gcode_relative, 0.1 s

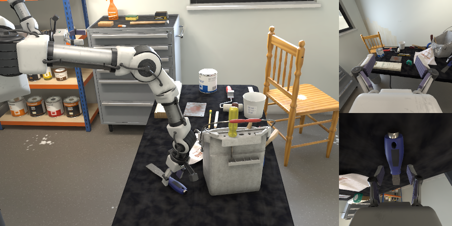R 506 -391 34, -1 35 -94, -100 0 1, 58. L 533 268 456, 84 -54 -7, -54 -83 -16, 96. Camera -147 -1257 890, 53 71 -47, 78 -62 -4

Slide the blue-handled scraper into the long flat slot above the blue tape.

T1 G91 G1 X-0.4 Y0.1 Z-4.5
T2 G91 G1 X-0.6 Y0.1 Z0.2
